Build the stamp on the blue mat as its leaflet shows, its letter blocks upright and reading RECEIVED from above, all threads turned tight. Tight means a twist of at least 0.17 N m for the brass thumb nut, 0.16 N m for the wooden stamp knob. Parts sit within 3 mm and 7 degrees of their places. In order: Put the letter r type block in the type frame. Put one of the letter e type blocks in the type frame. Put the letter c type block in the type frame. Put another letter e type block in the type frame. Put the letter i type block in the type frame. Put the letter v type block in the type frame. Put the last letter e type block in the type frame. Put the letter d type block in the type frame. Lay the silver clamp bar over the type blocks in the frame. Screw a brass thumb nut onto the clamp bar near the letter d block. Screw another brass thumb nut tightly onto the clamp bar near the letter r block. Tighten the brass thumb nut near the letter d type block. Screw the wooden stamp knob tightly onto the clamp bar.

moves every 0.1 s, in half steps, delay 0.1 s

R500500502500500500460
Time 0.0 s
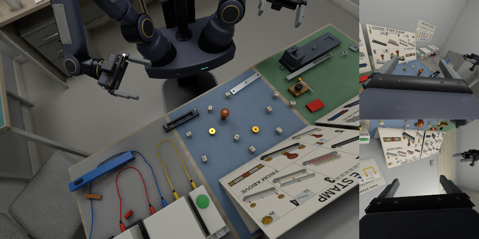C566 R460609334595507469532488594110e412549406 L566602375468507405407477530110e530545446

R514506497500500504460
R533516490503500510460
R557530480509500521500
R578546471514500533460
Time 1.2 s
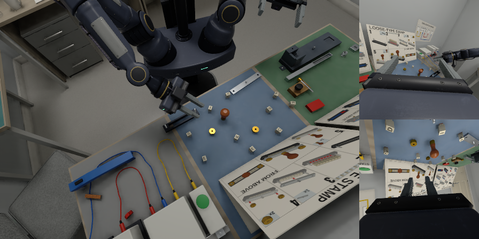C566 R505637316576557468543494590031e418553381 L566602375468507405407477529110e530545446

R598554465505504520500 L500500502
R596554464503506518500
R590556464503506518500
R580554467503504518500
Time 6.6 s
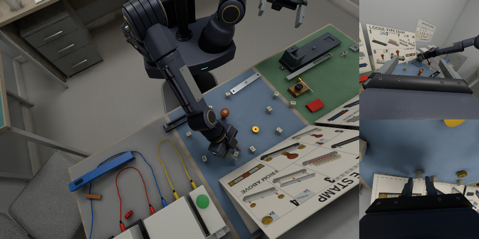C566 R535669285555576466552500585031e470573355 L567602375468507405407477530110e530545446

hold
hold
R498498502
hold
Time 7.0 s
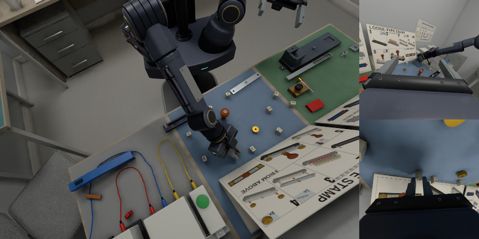C566 R535669285555576466552500585017e470573355 L567602375468507405407477530110e530545446

hold
R498486502
R498464502
R485444517502488502500
R461440545508466505500
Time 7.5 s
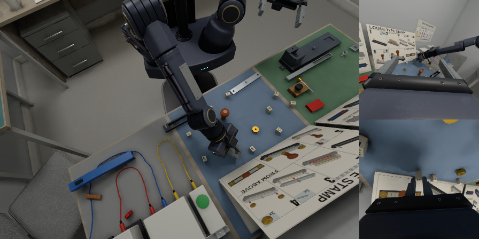C566 R535666285555576466552500585017e470572357 L567602375468507405407477530110e530545446

R437450570513452507500
R422468587513448507500
R416480596513444507500
R414488600513442507500
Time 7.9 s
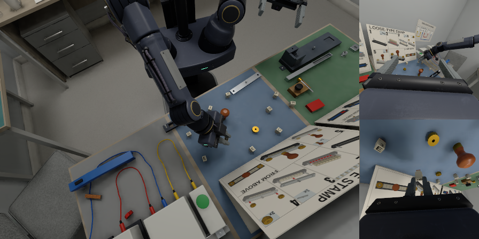C566 R523655298558580489525496597017e459563362 L567602375468507406407477530110e530545446

R412494598512442505500
R408498596512444499500
R414512588514444493500
R423528579515446489500
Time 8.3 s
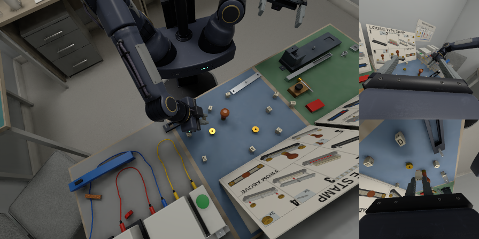C566 R505654319555582519484488598017e446559364 L567602375468507406407477530110e530545446

R448540558513458491500
R476546528508478493500
R493538511504492498500
hold
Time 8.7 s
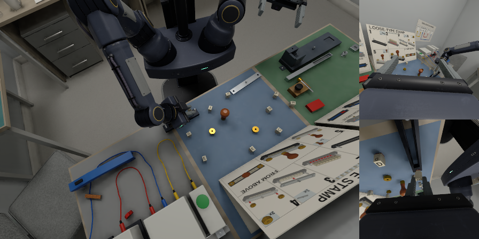C566 R494662331551576541455482588017e441563359 L567602375468507405407477530110e530545446

hold
hold
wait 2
R500500502
R502502502
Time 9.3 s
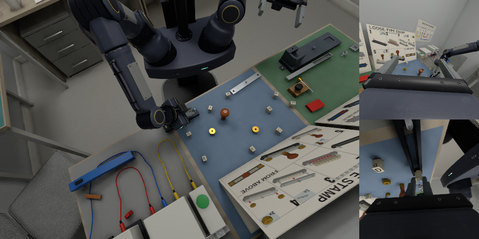C566 R493664331551575542455482587017e442564357 L567602375468507405407477529110e530545446

R504506502
R502508502
R500508502
R500510502
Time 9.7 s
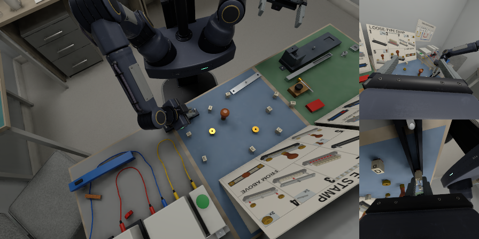C566 R494665331551575542455482587017e442565356 L567602375468507405407477530110e530545446

R500508502
R500502500
R500500498498500498500
hold
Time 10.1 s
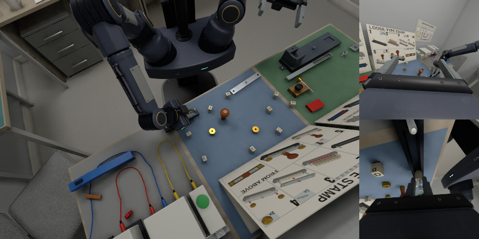C566 R494667331551575542455482587017e442566356 L567602375468507405407477530110e530545446

R500500500494500496500
R500500502487500493500
R498502504483500491500
R496502504484500493500
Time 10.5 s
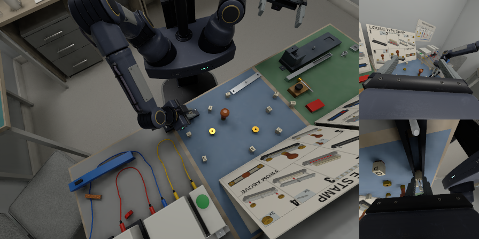C566 R494667330553576538454488588017e441565357 L567602375468507405407477530110e530545446

R498502504488500495500
R500504504494500496500
R502506504
R502506504
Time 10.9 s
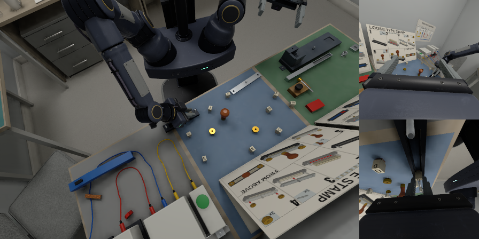C566 R494668331556576531454498589017e438564358 L567602375468507405407477530110e530545446

R502504502
hold
R500500502
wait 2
R500500502500500500515 L500498502500500500460
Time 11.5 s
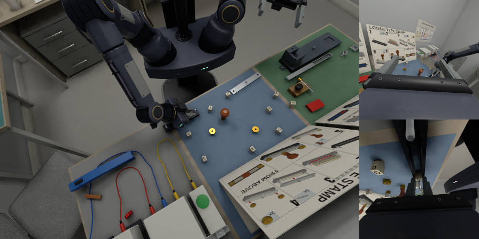C566 R494669331557576531454498589017e438564358 L567602375468507405407477530110e530545446

L500498502500500500460
L500500502500500500460
hold
L498498502500500500460
L498498502500500500460
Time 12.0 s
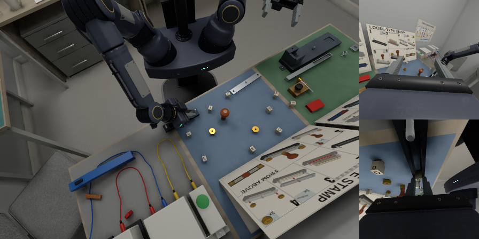C566 R494669331557576531454498589017e438564358 L567602375468507405407477529077e530545446

L500498502500500500462
hold
hold
hold
